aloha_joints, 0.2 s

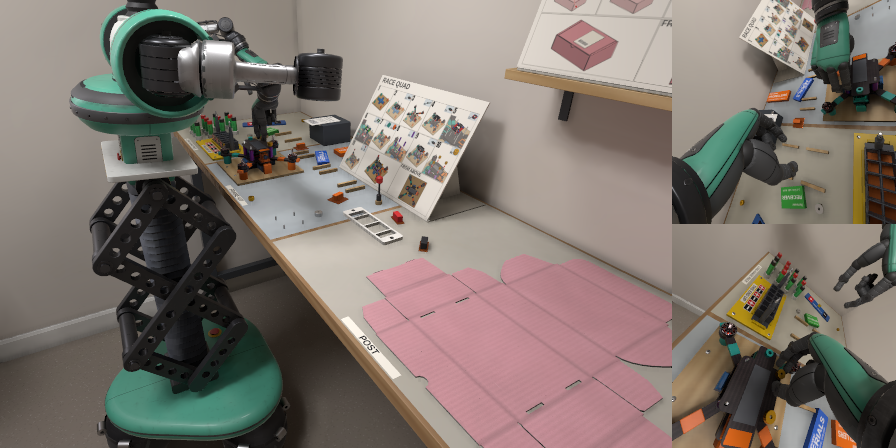R joints 88 18 -97 110 73 -48 12, 322 149 92, 1 -1 -100, 9 100 -1, 22, tips 15 28 124, 24 65 125, 7 65 125, -10 40 66, -21 39 60. L joints 99 101 -92 118 113 -62 -38, 382 354 185, 0 0 -100, -63 77 0, 21, tips 15 -22 125, 15 -72 125, 6 -43 74, -10 -40 66, -22 -39 60. Torso joints 294. Base. Camera -97 -1147 494, 41 78 -47, 89 -46 -1
[1.729, 1.762, -1.603, 2.061, 1.967, -1.090, -0.672, 0.22, 0.015, -0.022, 0.125, 0.015, -0.072, 0.125, 0.006, -0.043, 0.074, -0.010, -0.040, 0.066, -0.022, -0.039, 0.060, 1.535, 0.306, -1.698, 1.924, 1.278, -0.833, 0.208, 0.23, 0.015, 0.028, 0.124, 0.024, 0.065, 0.125, 0.007, 0.065, 0.125, -0.010, 0.040, 0.066, -0.021, 0.039, 0.060, 0.294, 0.000, 0.000, 0.000]

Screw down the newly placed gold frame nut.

[1.729, 1.761, -1.603, 2.060, 1.968, -1.091, -0.672, 0.22, 0.015, -0.021, 0.125, 0.015, -0.072, 0.125, 0.006, -0.044, 0.074, -0.010, -0.040, 0.066, -0.021, -0.039, 0.060, 1.491, 0.268, -1.639, 1.765, 1.669, -0.894, -0.463, 0.22, 0.015, 0.028, 0.124, 0.024, 0.065, 0.125, 0.007, 0.065, 0.125, -0.010, 0.040, 0.066, -0.021, 0.039, 0.060, 0.294, 0.000, 0.000, 0.000]
